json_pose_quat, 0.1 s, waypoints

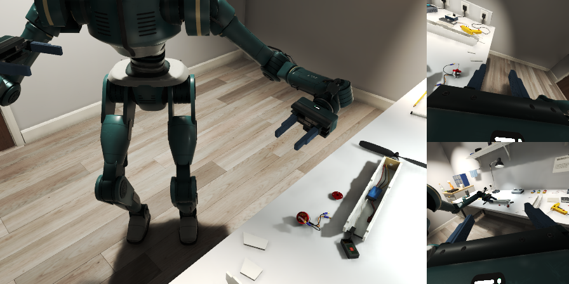R 428 -111 335, 16 99 -7, 99 -16 2, 110. L 445 452 144, 65 -72 -25, -72 -69 10, 50. Camera 1127 288 631, -81 -2 -59, -3 100 0
{"right": {"position": [0.428, -0.111, 0.335], "rotation": [0.436, -0.550, -0.481, -0.525], "gripper": 0.110}, "left": {"position": [0.445, 0.452, 0.144], "rotation": [0.277, 0.739, -0.280, 0.546], "gripper": 0.050}}

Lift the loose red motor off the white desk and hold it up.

{"left": {"position": [0.486, 0.466, 0.123], "rotation": [0.228, 0.776, -0.288, 0.513]}}
